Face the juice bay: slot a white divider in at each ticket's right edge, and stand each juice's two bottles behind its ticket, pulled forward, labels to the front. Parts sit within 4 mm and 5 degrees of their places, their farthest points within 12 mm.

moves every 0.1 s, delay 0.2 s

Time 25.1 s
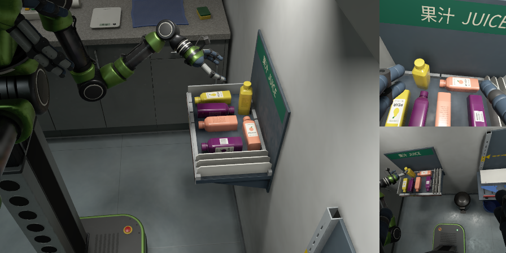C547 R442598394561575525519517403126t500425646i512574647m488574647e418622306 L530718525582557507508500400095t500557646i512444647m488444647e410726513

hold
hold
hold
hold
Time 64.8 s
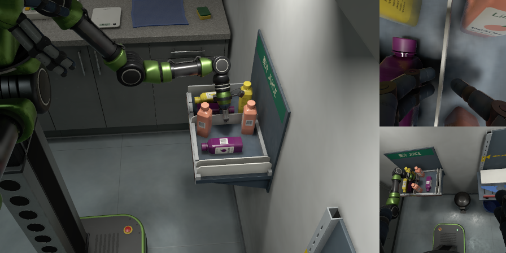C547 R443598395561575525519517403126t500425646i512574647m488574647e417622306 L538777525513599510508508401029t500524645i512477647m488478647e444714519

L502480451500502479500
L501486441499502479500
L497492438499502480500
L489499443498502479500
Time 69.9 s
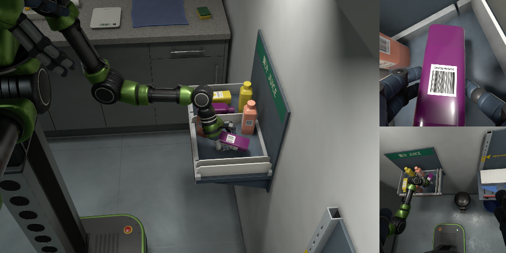C547 R443598395561575525519517403126t500425646i512574647m488574647e417622306 L541776487555581519465544417044t500530644i512469646m488469646e429721505

L507492499517516508500
L506492500517516508500
L505492501517516507500
L504492501517516507500
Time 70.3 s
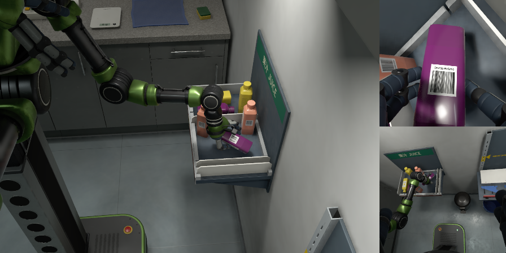C547 R443598395561575525519517403126t500425646i512574647m488574647e417622306 L543774487553581525449554433044t500530644i512469646m488469646e438718502

L503493501517516507500
L503493502517516508500
L502494502517516508500
L502494503517516508500
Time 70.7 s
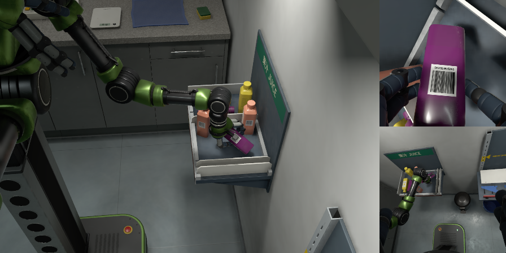C547 R443598395561575525519517403126t500425646i512574647m488574647e416622306 L545772487551580531433560456044t500530644i512469646m488469646e443714498

L501494503517517508500
L501495503516517508500
L500494503516517508500
L500495504516517508500
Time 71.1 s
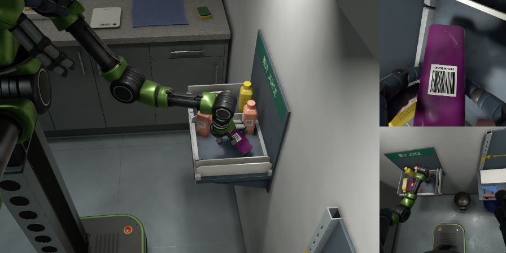C547 R443598395561575525519517403126t500425646i512574647m488574647e416622306 L546770488550578537420559485044t500530644i512469646m488469646e448711495

L500495503516517507500
L500496504516517507500
L499496503516517507500
L499496503516517508500
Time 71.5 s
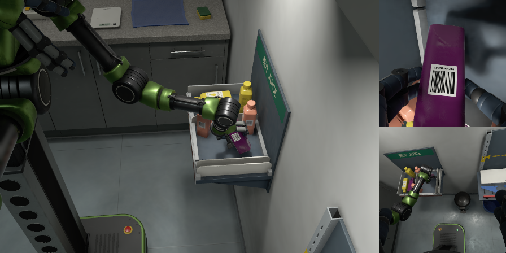C547 R443598395561575525519517403126t500425646i512574647m488574647e416622306 L546769490551575541415552511044t500530644i512469646m488469646e450709492

L499496502516518508500
L499496503515518507500
L499496503515518507500
L499496503515518507500
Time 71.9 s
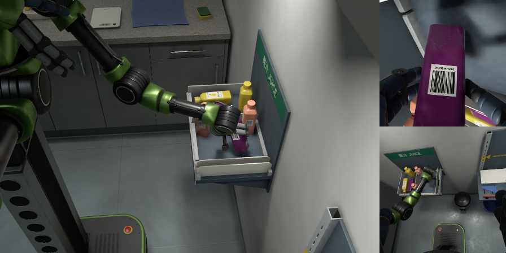C547 R443598395561575525519517403126t500425646i512574647m488574647e416622306 L547768490553573543416541534044t500530644i512469646m488469646e451708490

L499497502516518507500
L499497502516518507500
L499498502516518506500
L499498502515518506500
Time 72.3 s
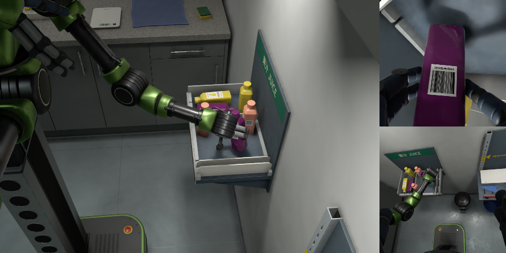C547 R443598395561575525519517403126t500425646i512574647m488574647e416622306 L547768491557569544423526558044t500530644i512469646m488469646e450708488

L498498502515518506500
L498499501514518506500
L498501501513515505500
L498503501510512504500
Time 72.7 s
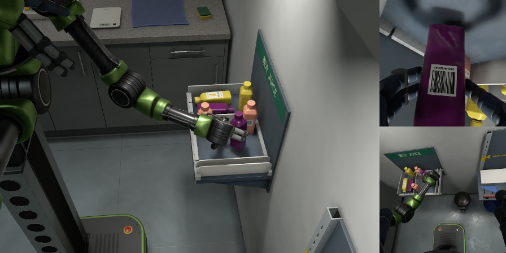C547 R443598395561575525519517403126t500425646i512574647m488574647e416622306 L547768491561566544437507577044t500530644i512469646m488469646e447710488

L499502501506507502500
hold
hold
hold
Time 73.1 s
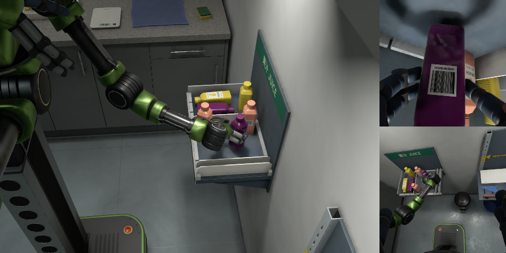C547 R443598395561575525519517403126t500425646i512574647m488574647e417622306 L547769491563564543444500583044t500530644i512469646m488469646e445711488

L498498501
hold
L498501501
L499508502499498500500
L500511502
L500511502
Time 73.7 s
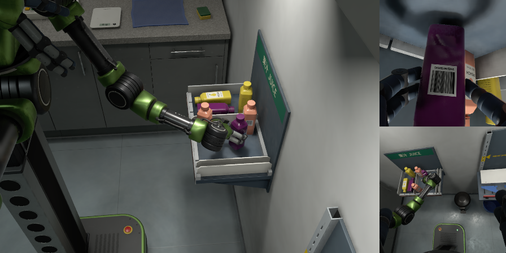C547 R443598395561575525519517403126t500425646i512574647m488574647e417622306 L547770491563564543443500582044t500530644i512469646m488469646e446711488

L500508501
L499507501499500500500
L498505501
hold
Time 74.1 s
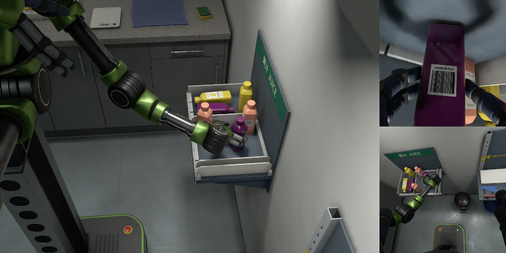C547 R443598395561575525519517403126t500425646i512574647m488574647e417622306 L547774491562565544442501582044t500530644i512469646m488469646e448709487

hold
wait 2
Lt500496499i500497500m500497500
Lt500524500i500481501m500482501
Lt500527501m500481501
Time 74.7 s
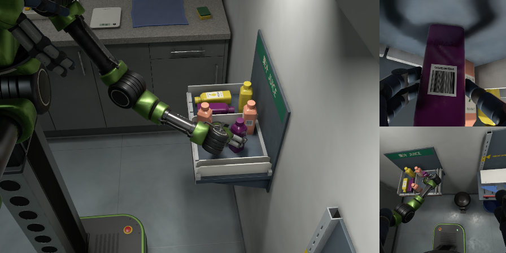C547 R443598395561575525519517403126t500425646i512574647m488574647e417622306 L547774491562565543442501582044t500530644i512469646m488469646e448709487

Lt500527500i500481500m500481500
Lt500509500i500492499m500491499
L499500501t500497500i500500499m500500499
Lt500492501m500504500
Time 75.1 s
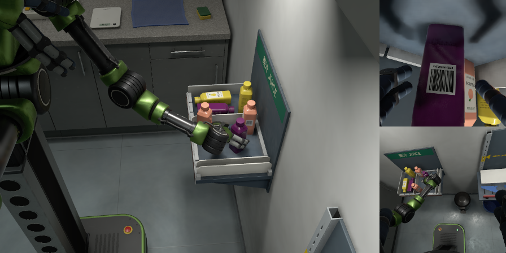C547 R442598395561575525519517403126t500425646i512574647m488574647e417622306 L547774491562565543442501582090t500556645i512449647m488449647e448709487

L499500501i500504500m500504500
hold
hold
hold
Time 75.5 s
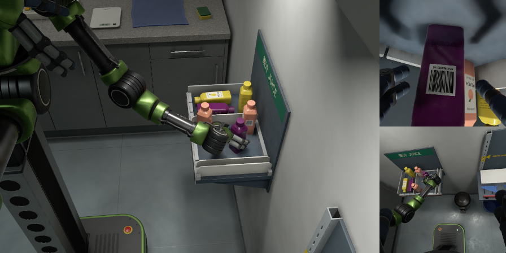C547 R443598395561575525519517403126t500425646i512574647m488574647e417622306 L547774491562565543442501582081t500549646i512452647m488451647e448709487

L487493493t500497500i500504500m500504500
L475488485t500489500i500512500m500512500
L466481480497504499500i500512500m500512500
L465474482494509499500t500489500i500512500m500512500
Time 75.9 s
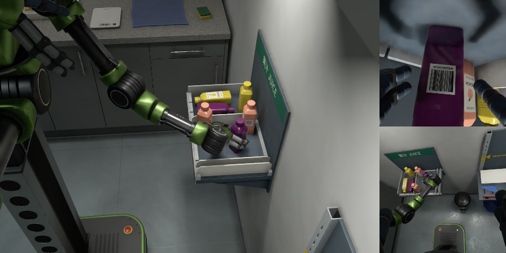C547 R443598395561575525519517403126t500425646i512574647m488574647e417622306 L544773489562565543442501582073t500546646i512456647m488455647e445711487

L471464492491514498500t500497500i500501500m500501500
L480455505490518497500t500492498i500506499m500506499
L489449522491518497500t500496500i500504500m500503500
L496448537492516498500t500495500i500505500m500505500
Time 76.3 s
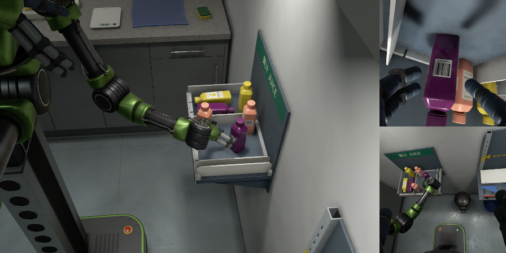C547 R442598395561575525519517403126t500425646i512574647m488574647e417622306 L535763485568567529454509588055t500536646i512465647m488464647e428720494

L502454549494511501500t500495500i500503500m500503500
L507462557495507504500t500484496i500511498m500512498
L512472562497503507500t500495499i500504500m500503500
L518479564498500510500t500503501i500499501m500500501
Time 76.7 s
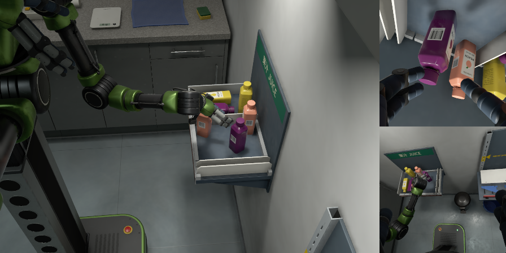C547 R442598395561575525519517403126t500425646i512574647m488574647e417622306 L535746501570571511468517593034t500524644i512473646m488473646e421723502

L524486563499497511500i500495501m500496501
L529490562500495512500
L533495561500493512500
L536498559501492513500t500501500
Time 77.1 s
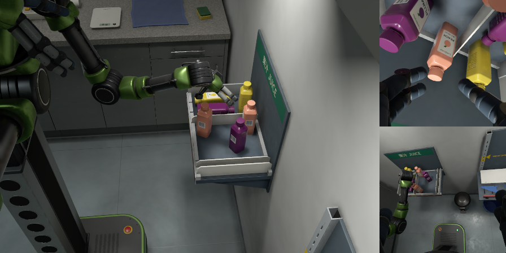C547 R442598395561575525519517403126t500425646i512574647m488574647e417622306 L544742521560579512463514592043t500530646i512470647m488471647e432720505

L539502557501490514500
L539505553501488515500
L531509542502488514500
L520511529502489511500
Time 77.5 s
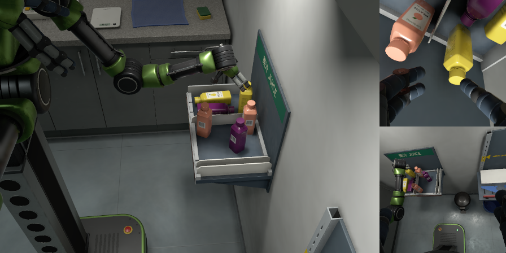C547 R443598395561575525519517403126t500425646i512574647m488574647e417622306 L555743538547587518453507588044t500531646i512470647m488470647e452710510

L509510515502493507500
L503505507501496503500
L499501502
hold
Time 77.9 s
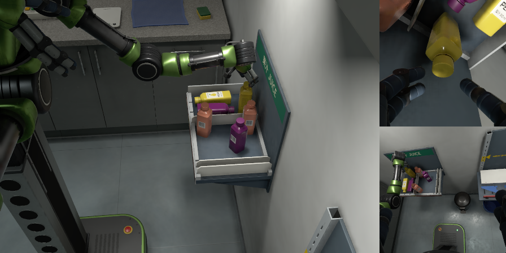C547 R443598395561575525519517403126t500425646i512574647m488574647e416622306 L561747545535590524444500583044t500531646i512470647m488470647e464700513

hold
hold
hold
hold
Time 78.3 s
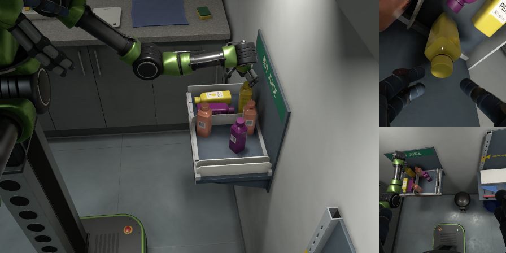C547 R442598395561575525519517403126t500425646i512574647m488574647e416622306 L560747545535590524444500583044t500531646i512470647m488470647e464700513

L499500501
hold
hold
hold
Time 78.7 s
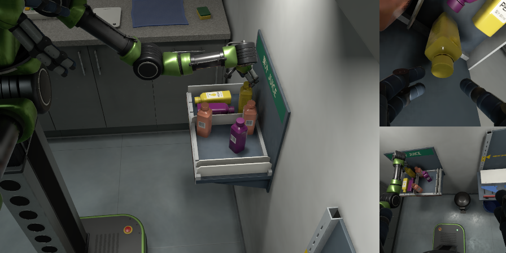C547 R443598395561575525519517403126t500425646i512574647m488574647e416622306 L560747545535590524444500583044t500531646i512470647m488470647e464700513

hold
hold
L499508501
L499516501
L499520501
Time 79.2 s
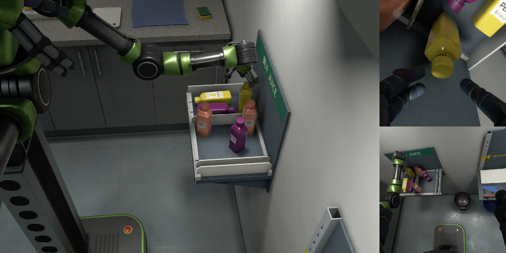C547 R443598395561575525519517403126t500425646i512574647m488574647e416622306 L561747545535590524444500583044t500531646i512470647m488470647e464700513

L499516501
L499510501
hold
hold
